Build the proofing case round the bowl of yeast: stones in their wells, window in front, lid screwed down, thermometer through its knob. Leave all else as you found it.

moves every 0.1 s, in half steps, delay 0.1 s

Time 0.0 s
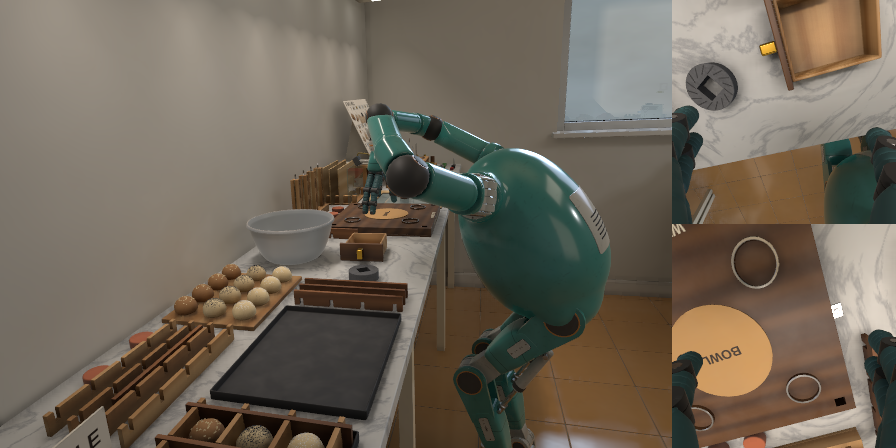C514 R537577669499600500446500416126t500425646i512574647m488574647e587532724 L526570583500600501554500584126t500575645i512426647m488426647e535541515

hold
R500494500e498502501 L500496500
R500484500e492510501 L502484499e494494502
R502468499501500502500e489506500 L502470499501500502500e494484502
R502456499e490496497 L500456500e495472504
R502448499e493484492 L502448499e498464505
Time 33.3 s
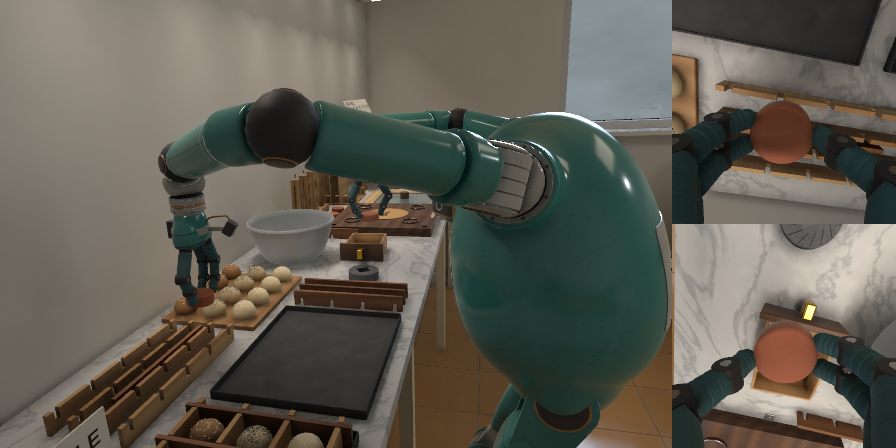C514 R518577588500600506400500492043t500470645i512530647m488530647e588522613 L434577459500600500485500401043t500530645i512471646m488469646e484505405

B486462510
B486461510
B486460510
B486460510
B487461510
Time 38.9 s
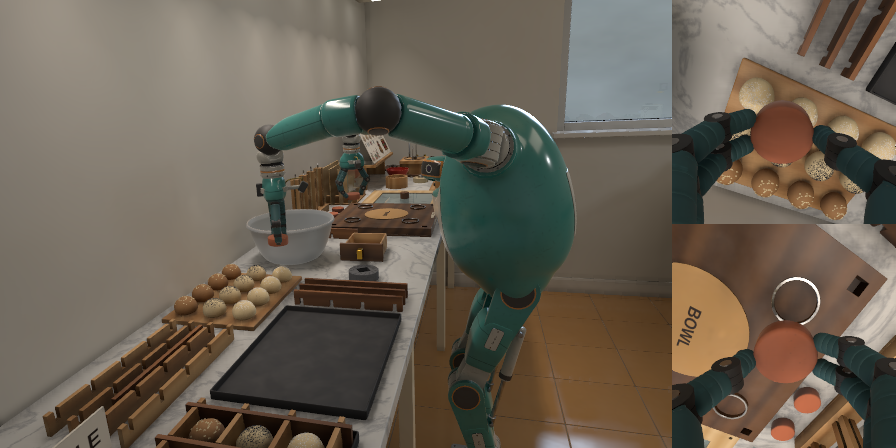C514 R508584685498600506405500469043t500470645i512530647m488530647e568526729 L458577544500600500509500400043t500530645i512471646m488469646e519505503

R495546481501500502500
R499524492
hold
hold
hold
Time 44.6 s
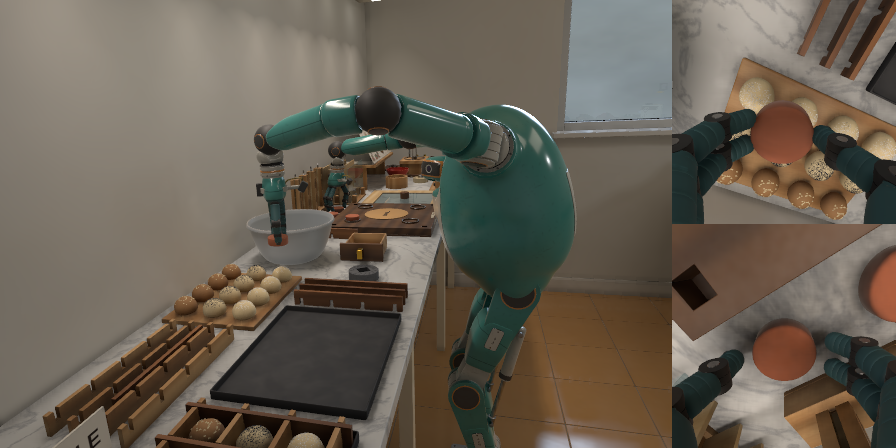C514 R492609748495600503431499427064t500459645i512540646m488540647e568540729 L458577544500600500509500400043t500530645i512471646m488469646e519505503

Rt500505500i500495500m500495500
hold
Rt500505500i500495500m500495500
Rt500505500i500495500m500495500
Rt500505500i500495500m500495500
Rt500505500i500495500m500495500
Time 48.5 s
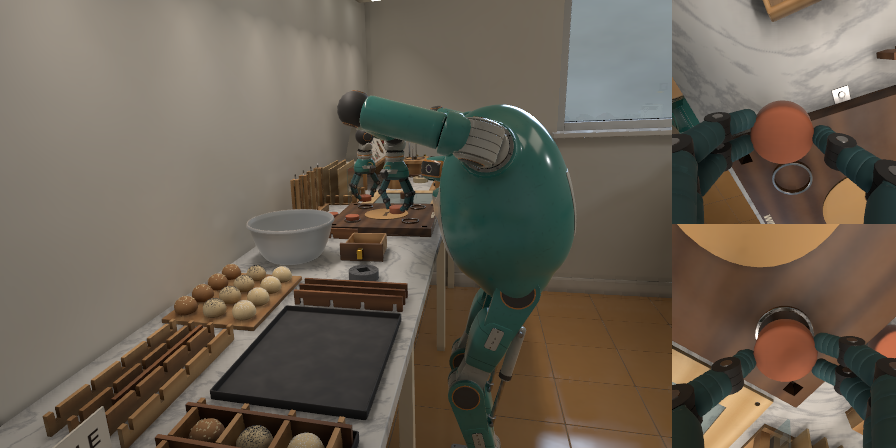C514 R521594730496600505409499459043t500470645i512531647m488529646e596524741 L545587644500600499426501567043t500530645i512471646m488469646e511507581

L555530588502548499500
L539526564503536501500
L524522540503524501500
L510512520502512499500
L502504506500504500500
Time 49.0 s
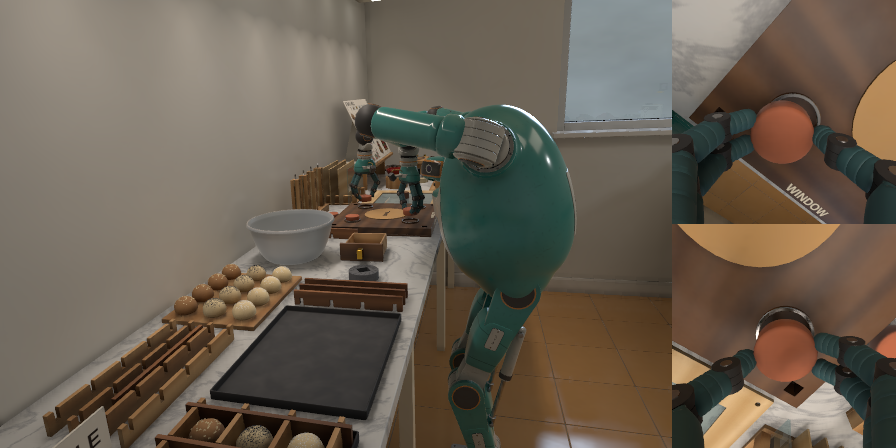C514 R521594730496600505409499459043t500470645i512531647m488529646e596524741 L558594665500600500457500590043t500530645i512471646m488469646e522516601

hold
hold
R500512504
R500526504
R499528503
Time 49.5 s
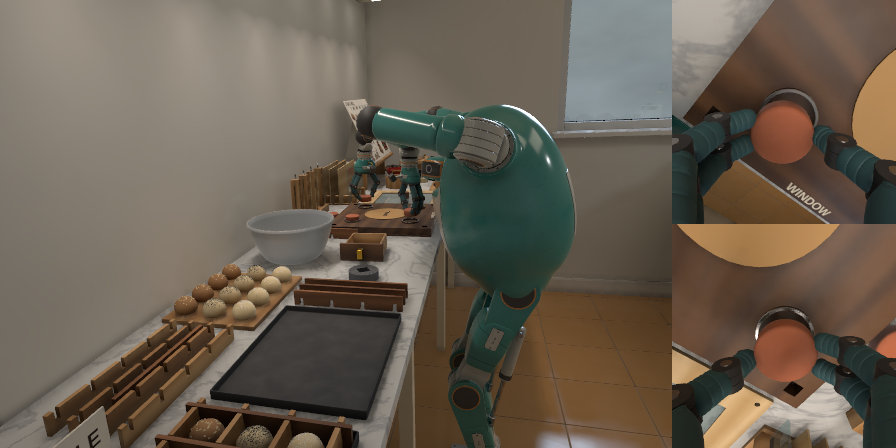C514 R521595730496600505409499459043t500470645i512531647m488529646e596525741 L558595665500600500459500591043t500530645i512471646m488469646e523516602

R501524502
R500518500
R500516500
hold
R500504500
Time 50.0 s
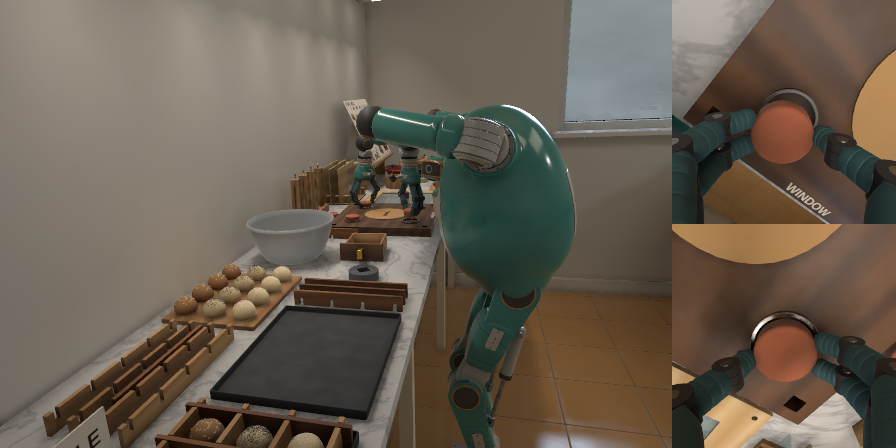C514 R521601731496600505409499459043t500470645i512531647m488529646e595527741 L558595665500600500459500591043t500530645i512471646m488469646e523516602

hold
hold
L498512505
L497522510
L498524507
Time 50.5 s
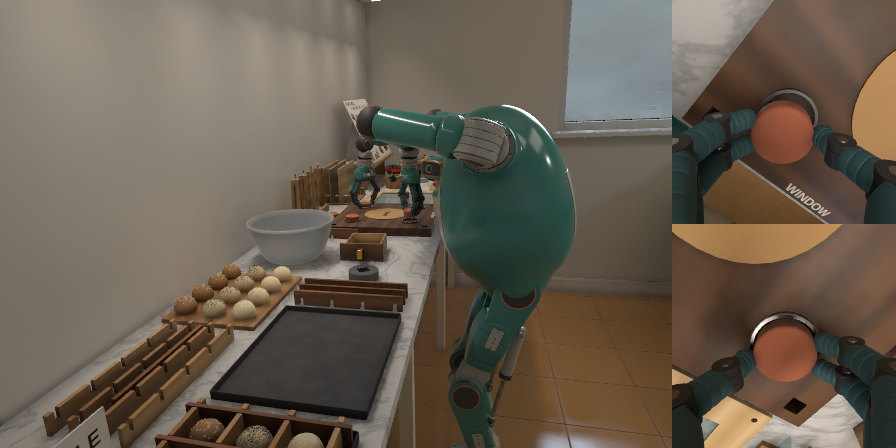C514 R521602731496600505409499459043t500470645i512530647m488529646e595527741 L558596666500600500459500591043t500530645i512471646m488469646e523517602

L500520504
L501518502
L500514500
L500508500
hold
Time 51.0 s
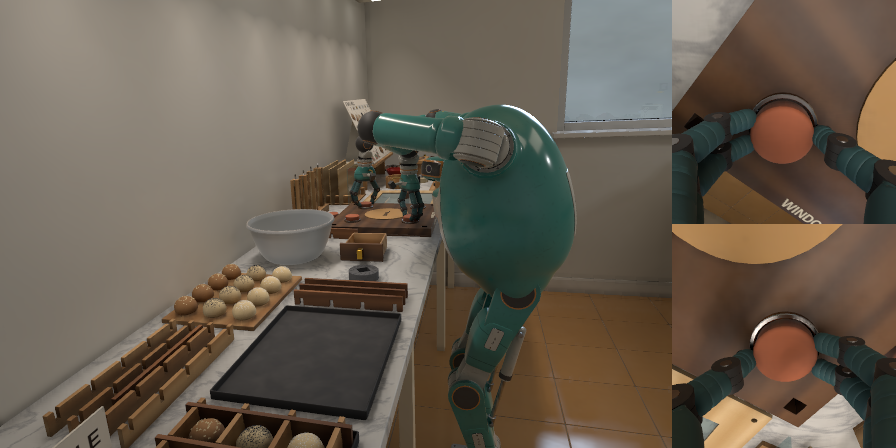C514 R521602731496600505409499459043t500470645i512530646m488529646e595527741 L557601667500600500459500591043t500530645i512471646m488469646e524521604

hold
Rt500512497i500490498m500491498 L500502500t500489498i500508499m500510498
Rt500504499i500497499m500497499 Lt500496499i500503499m500503499
Rt500499500i500501500m500501500 Lt500501500i500499500m500499500
Rt500498500i500502500m500502500 Lt500502500i500498500m500498500
Rt500497500i500503500m500503500 Lt500503500i500497500m500497500
Rt500496500i500504500m500504500 Lt500504500i500496500m500496500
Rt500493500i500506500m500506500 Lt500506500i500494500m500494500
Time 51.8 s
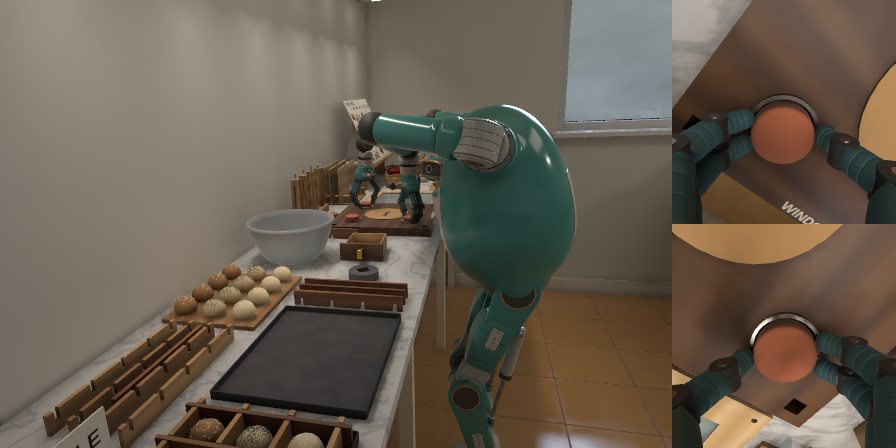C514 R521602731496600505409499459048t500467645i512533646m488532646e595527741 L558602667500600500459500591048t500533645i512469646m488467646e524521604

Rt500495500i500504500 Lm500496500
hold
Li500498500
R500496500 L500496500
R500480500500498500500 L500486500i500499501
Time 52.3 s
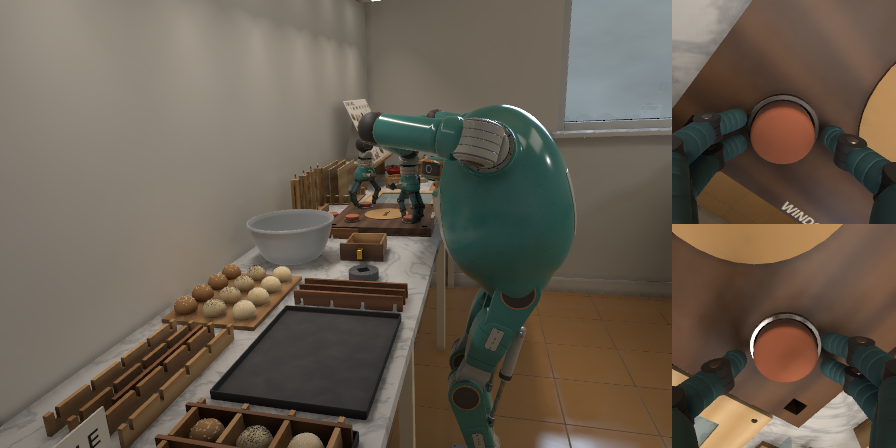C514 R521602731496600505409499459059t500461645i512537646m488537646e595527741 L558602667500600500459500591059t500539645i512463646m488463646e524521604

R496462500500494500500t500496500i500504500m500505500 L500472500
R479454495497484499500t500490500i500510500m500510500 L500456500
R459458492497472499500i500509500e464492490 L500448500
R438472489497466499500t500494500e441502484 L498454501
R424486486497464497500e428512478 L499468498
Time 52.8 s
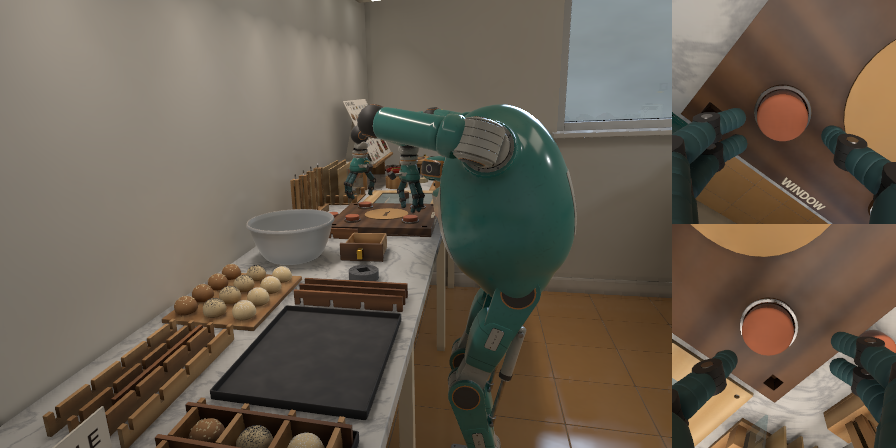C514 R515592730496600504416499446076t500453645i512546647m488546646e592525740 L558592667500600500459500591059t500539645i512462647m488463646e524516603

R417498484497464497500 L500486500
R415498485499464498500 L498494501
R420502485499464498500
R429506486497468499500
R447510490497474499500
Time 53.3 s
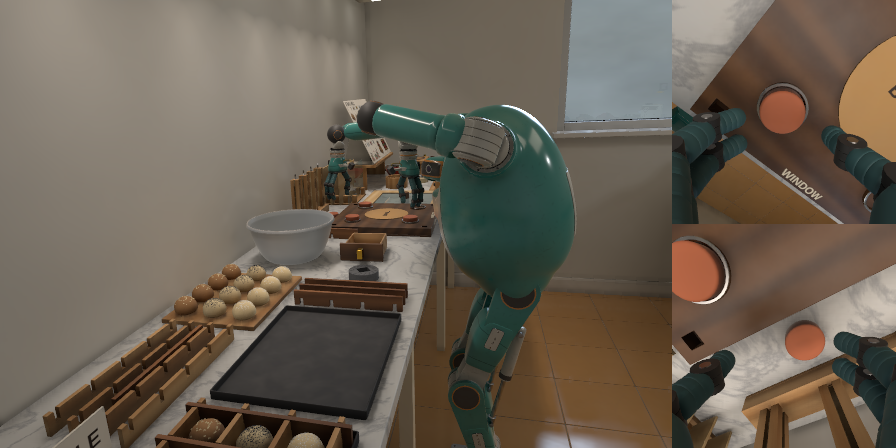C514 R493592725499600500438499421078t500452645i512547646m488547646e571530731 L557589667500600500459500591059t500539645i512462647m488463646e524514602

R468512495500482500500
R487510499
hold
hold
R499520503t500504500i500496500m500496500
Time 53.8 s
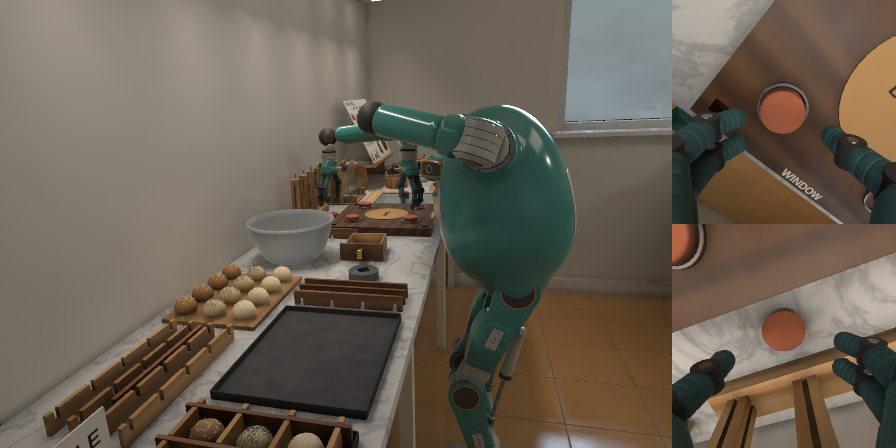C514 R487593724499600500447499415078t500452645i512547646m488547646e563532726 L557589667500600500459500591059t500539645i512462647m488463646e524514602

R499542503t500505500i500497500
R498556501t500504500i500497500
R498558501t500502500i500498500m500498500
R500552500t500508500i500493500m500493500
R500540500t500502500i500498500m500498500
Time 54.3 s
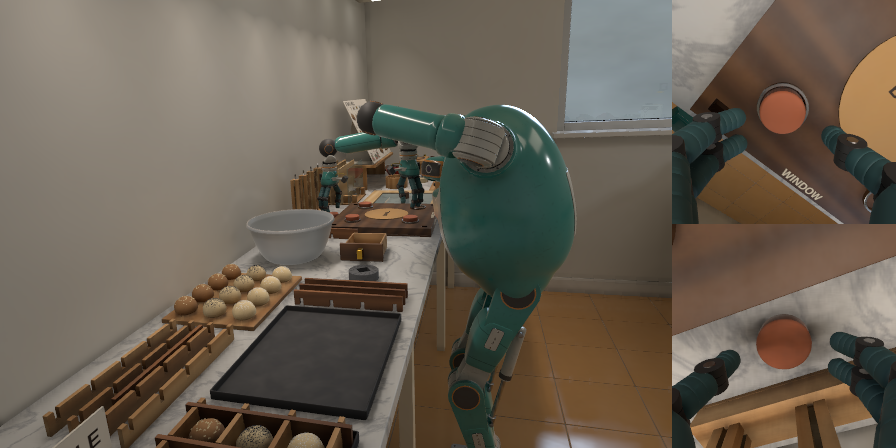C514 R487605724499600500447499415069t500457645i512543646m488543646e562538725 L557589667500600500459500591059t500539645i512462647m488463646e523514602

R501520502t500508500i500494500m500494500
Rt500498500i500499500m500500501
R500500500500498500500t500498500i500500501
Rt500504500i500496500m500496500
Rt500505500i500495500
